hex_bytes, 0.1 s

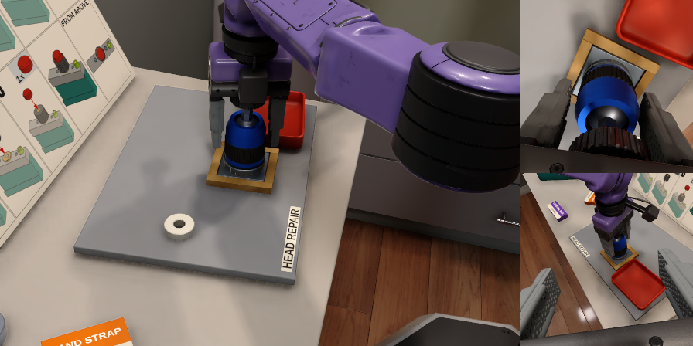R 171 260 850, -54 50 -68, -79 -2 62, 94. L 12 496 678, 0 100 0, 99 0 13, 64. Base. Camera 570, 4 64 77, 100 -6 0

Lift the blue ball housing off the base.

80080080080080080000080080080080080080052D800800800
